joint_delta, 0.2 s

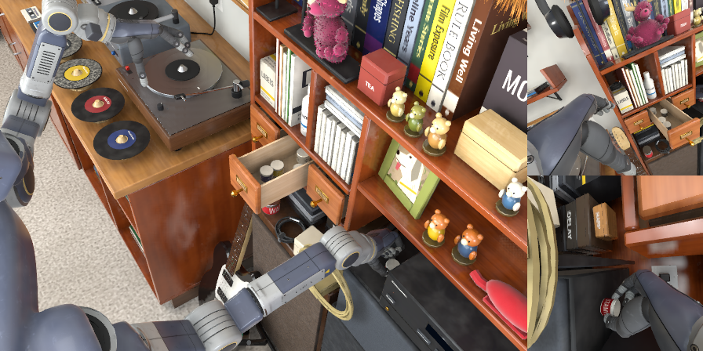R joints -10 52 14 44 -11 -45 -51, 756 -186 942, 36 -46 -81, 79 62 0, 15, tips 15 26 124, 15 67 125, 6 44 72, -10 40 64, -21 40 58. L joints 67 77 -30 102 78 -93 24, 480 321 1305, 29 -31 -90, -95 0 -31, 96, tips 15 12 123, 21 -106 124, 4 -106 125, -13 -107 122, -28 -104 102. Torso joints 655. Camera 137 -603 2017, 36 56 -74, 84 -54 0

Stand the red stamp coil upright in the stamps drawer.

R500499500502500498500486t501511497i502488497m500500497r500500498l501500498
